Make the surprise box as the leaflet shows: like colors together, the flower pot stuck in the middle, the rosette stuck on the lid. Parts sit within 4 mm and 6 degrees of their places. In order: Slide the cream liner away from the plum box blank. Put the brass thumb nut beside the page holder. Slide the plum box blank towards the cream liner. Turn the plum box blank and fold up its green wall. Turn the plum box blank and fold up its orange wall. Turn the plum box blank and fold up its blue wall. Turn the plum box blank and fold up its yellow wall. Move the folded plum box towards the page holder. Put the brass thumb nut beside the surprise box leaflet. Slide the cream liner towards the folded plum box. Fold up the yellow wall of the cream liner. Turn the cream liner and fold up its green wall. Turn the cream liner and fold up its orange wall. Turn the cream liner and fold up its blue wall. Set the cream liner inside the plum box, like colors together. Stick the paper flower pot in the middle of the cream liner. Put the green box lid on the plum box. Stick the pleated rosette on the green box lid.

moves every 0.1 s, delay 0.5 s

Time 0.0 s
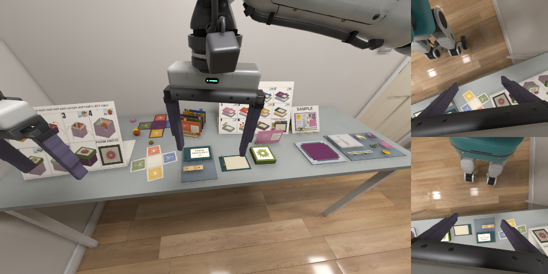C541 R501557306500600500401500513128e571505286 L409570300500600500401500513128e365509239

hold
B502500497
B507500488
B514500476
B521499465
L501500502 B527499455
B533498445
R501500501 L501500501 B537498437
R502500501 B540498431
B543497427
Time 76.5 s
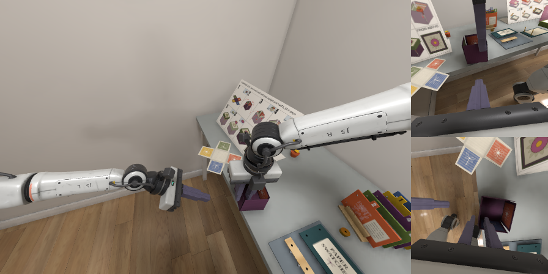C541 R529617307498600500600502505016e589509282 L500628312579561505506500400000e381564281

R501489500
R503481500
R507477499
R518480498
R530486498
R542493497
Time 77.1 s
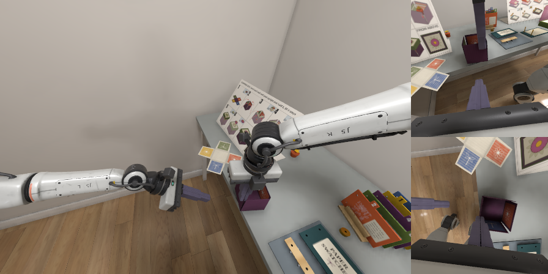C541 R529616307499600500600501505000e589508281 L500628311579561505506499400000e381564281

R549498496e541513472
R550500496e544523469
R550501496e540525468
R546504497e532522470
R539507497e524521474
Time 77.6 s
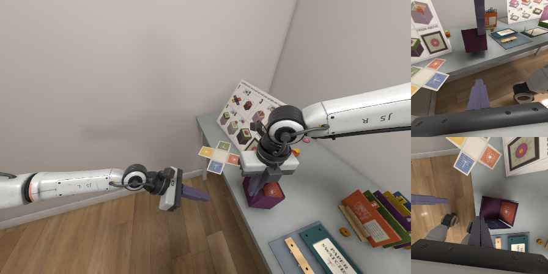C541 R539606306498600501600502506000e602505271 L500628311579561505506500400000e381564281

R527513498e515518484
R515518500
R506520500
R502518500
R500512500e501510502
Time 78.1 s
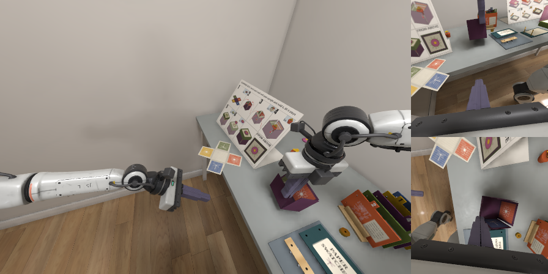C541 R566607304498600501600502506000e622518254 L500629312579561505506500400000e381564281

R499507500e502511501 L500500500
hold
hold
hold
hold
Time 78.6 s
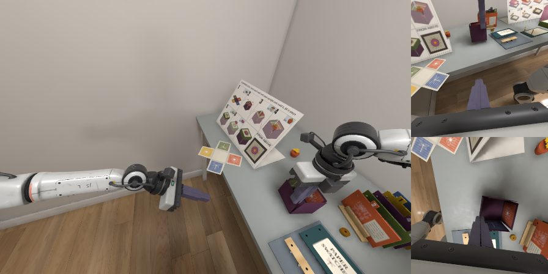C541 R572616304498600500600502506000e624524254 L500628312579561505506500400000e381564281

R500500500500500500520
hold
hold
hold
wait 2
R500499500
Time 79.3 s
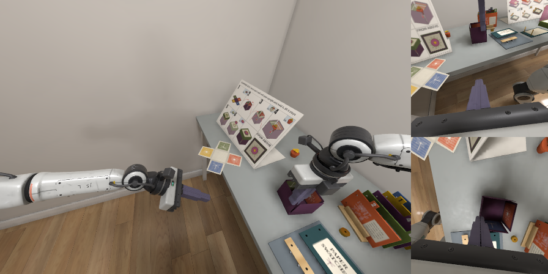C541 R572617304498600500600502505000e624526254 L500629312579561505506500400000e381564281

R500497500
R500489500
R500479500
R500475500
R500477500
R500484500
